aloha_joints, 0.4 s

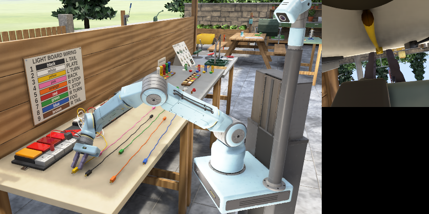R joints -8 53 -35 84 66 81 37, 722 -7 860, 43 62 -66, -82 57 0, 22. Torso joints 427. Base. Camera 631 1047 1460, -23 -91 -33, -97 24 0
[-0.139, 0.932, -0.608, 1.474, 1.151, 1.410, 0.638, 0.30, 0.427, 0.000, 0.000, 0.000]

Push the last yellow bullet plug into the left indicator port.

[-0.145, 0.931, -0.604, 1.488, 1.169, 1.397, 0.625, 0.00, 0.427, 0.000, 0.000, 0.000]
